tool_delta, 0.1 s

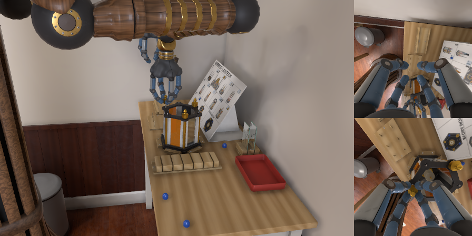R -35 494 1193, 0 100 0, 41 0 -91, 20, tips 0 -21 178, 20 0 179, 0 19 179, -20 0 178. L -113 393 1471, 1 100 0, 49 0 87, 39, tips 0 29 179, 29 0 179, 0 -29 179, -29 0 178. Camera 694, 1 44 90, 100 -3 0

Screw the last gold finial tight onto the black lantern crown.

R499501503501501500485t499509496i487499494m501485492r510502495 L500500500500500500499t500500500i500500500m499500500r499500500
